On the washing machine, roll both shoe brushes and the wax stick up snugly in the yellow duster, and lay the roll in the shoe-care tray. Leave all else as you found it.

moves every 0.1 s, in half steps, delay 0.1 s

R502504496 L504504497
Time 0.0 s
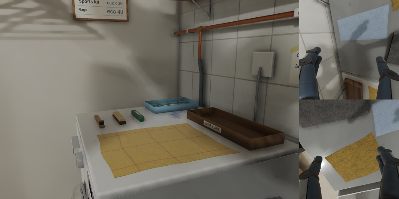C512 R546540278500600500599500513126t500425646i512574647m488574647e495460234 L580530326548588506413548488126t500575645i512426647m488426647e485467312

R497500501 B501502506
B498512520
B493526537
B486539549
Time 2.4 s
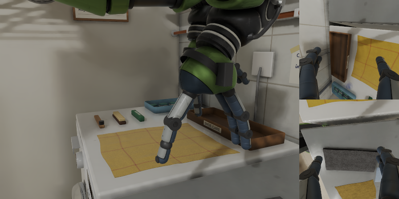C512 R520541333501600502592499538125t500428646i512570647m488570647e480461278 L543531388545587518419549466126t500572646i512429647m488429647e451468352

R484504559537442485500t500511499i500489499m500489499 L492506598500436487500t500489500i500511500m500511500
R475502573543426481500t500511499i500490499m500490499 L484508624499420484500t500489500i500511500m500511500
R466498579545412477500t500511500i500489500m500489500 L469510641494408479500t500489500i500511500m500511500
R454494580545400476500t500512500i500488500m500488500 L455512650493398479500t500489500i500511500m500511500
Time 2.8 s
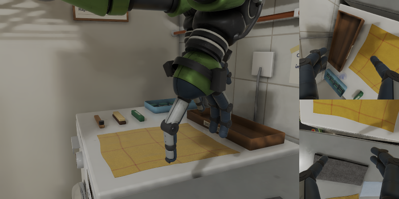C512 R518541345505597524572480566095t500443645i512555646m488555646e474465277 L541532407541584535443554438095t500557646i512444647m488444647e451465359

R443492575543390472500t500512500i500488500m500488500 L439512655489388477500t500489500i500511500m500511500
R432492567539380470500t500512500i500488500m500488500 L425514653486382478500t500489500i500511500m500511500
R423492553534372468500t500512500i500488500m500488500 L409518649482376478500t500489500i500511500m500511500
R415494541527366467500t500512500i500488500m500488500 L399520642478370476500t500489500i500511500m500511500
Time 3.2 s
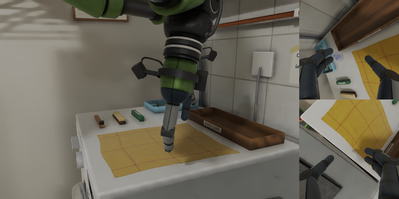C512 R508540357496589546515455588065t500458645i512541647m488541647e464472275 L530535432523583550498552415069t500543646i512458647m488458647e448462369

R414498525519362465500t500512500i500488500m500488500 L387522630474368476500t500489500i500512500m500512500
R414504511511360463500t500503500i500498500m500498500 L382522618472366475500i500507500m500507500
R422510495502360459500t500512497i500491498m500491498 L380520604468368475500t500492498i500506499m500506499
R431512482495364455500t500502500i500498500m500498500 L382520591466368474500t500497500i500503500m500503500
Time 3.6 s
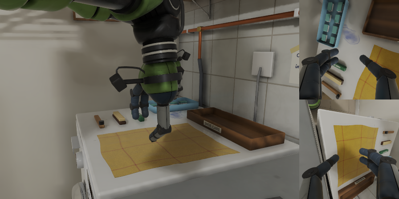C512 R494541361477587543442452566045t500469645i512532646m488532646e456477271 L512539453498590544564535432047t500532646i512468647m488468647e443459380

R445514471487370454500t500512498i500491499m500491499 L389518577465374472500t500492498i500506499m500506499
R460514465484376452500t500499501i500499501m500498501 L396516567465378472500t500482495i500514497m500514497
R474510463479386452500t500507499i500494499m500494499 L406512556466386470500t500497500i500503500m500503500
R485508463477394451500t500496502i500501501m500501501 L415508550468394471500t500506502i500497501m500497501
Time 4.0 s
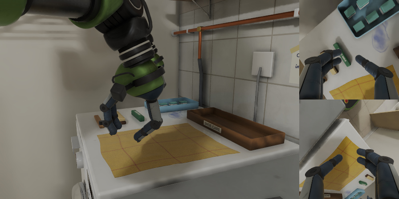C512 R486543356479596519404476512033t500475644i512526646m488525646e448482267 L494543465489597520598514486025t500519643i512478645m488478645e435456389

R494502466476408453500t500497501 L426504542469406472500
R499498470478422458500 L439502534475420474500
R503496479485448471500t500498500i500501500 L458498522482444482500i500499500m500499500
hold
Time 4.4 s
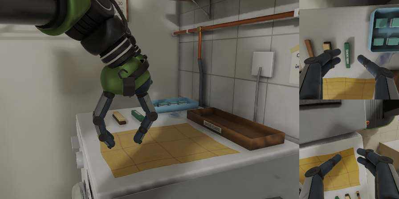C512 R486544351497600501405498468037t500472646i512527647m488526647e444485262 L484544471499600501595501532040t500529645i512472647m488472647e429456394

R501498494496490494500
hold
hold
hold
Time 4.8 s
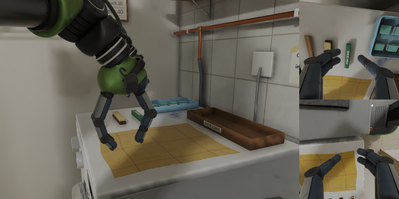C512 R487544350500600500407500464038t500472646i512527647m488526647e443485262 L484544472500600500593500536040t500529645i512472646m488472646e428456394

hold
hold
R498498495
R496498494
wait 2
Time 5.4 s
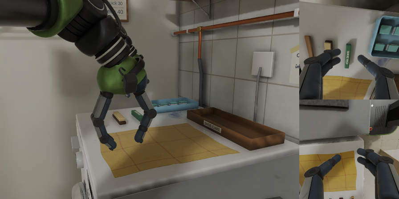C512 R486544350500600500407500464038t500472646i512527647m488526647e443485261 L484544472500600500593500536040t500529645i512472646m488472646e428456394

hold
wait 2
R499496497 Le500502500
Le499512497
Le498520495
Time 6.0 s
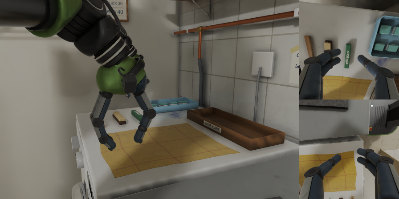C512 R486543350500600500407500464038t500472646i512527647m488526647e443485261 L484544472500600500593500536040t500529645i512472646m488472646e428457394

Re503516504 Le496526494
Re503520504 L497494496e496532494
Re503524504 Le495538491
Re502528505 Le495542491
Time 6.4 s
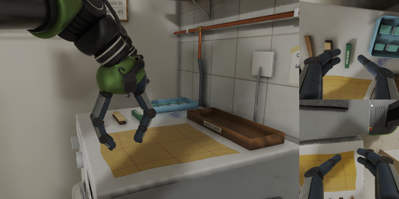C512 R486543350500600500407500464038t500472646i512527647m488526647e443489261 L483544471500600500593500536040t500529645i512472646m488472646e427463392

Re502532505 Le495544491
Re502536505 Le496548494
Re504540506 Le496550494
Re503542508 Le498552495
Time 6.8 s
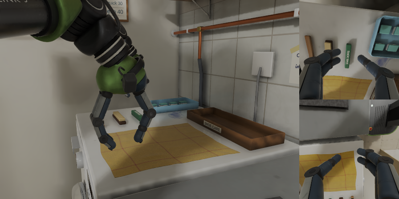C512 R486543350500600500407500464038t500472646i512527647m488526647e443495261 L483544471500600500593500536040t500529645i512472646m488472646e426471390

Re505544509 Le497554496
Re504546511 Le499556497
Re505548512 Le500556500
R499496497e505550513 Le500554500
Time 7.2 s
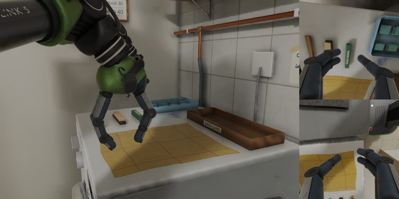C512 R486543350500600500407500464038t500472646i512527647m488526647e443502262 L483544471500600500593500536040t500529645i512472646m488472646e425481389

Re506550514 Le501554503
Re505550516 Le503552504
Re505548516 Le503552504
Re507548517 Le504550506
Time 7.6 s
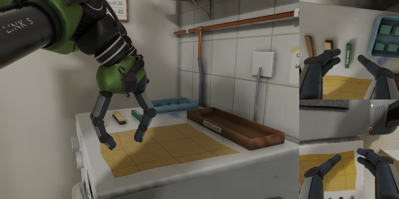C512 R486543350500600500407500464038t500472646i512527647m488526647e444510264 L483544471500600500593500536040t500529645i512472646m488472646e425490389

Re506548519 Le504548506
R499500497e506546519 L499496497e505548507
Re508546520 Le505546509
Re507544521 Le505544509
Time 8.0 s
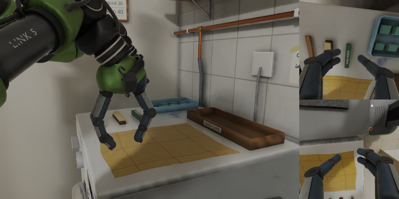C512 R486543350500600500407500464038t500472646i512527647m488526647e445518267 L483544471500600500593500536040t500529645i512472646m488472646e425499389

Re507544521 Le506544510
Re507544521 Le506542510
Re508542524 Le505542512
Re508542524 Le507540512
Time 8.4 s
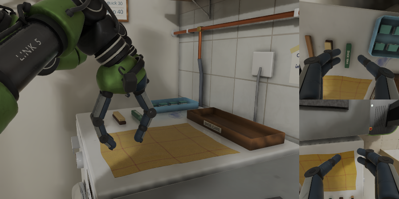C512 R486543350500600500407500464038t500472646i512527647m488526647e446526270 L483544471500600500593500536040t500529645i512472646m488472646e426506390

Re508542524 Le507540512
Re508540524 Le507540512
Re509540527 Le507538512
Re508538524 Le507536512
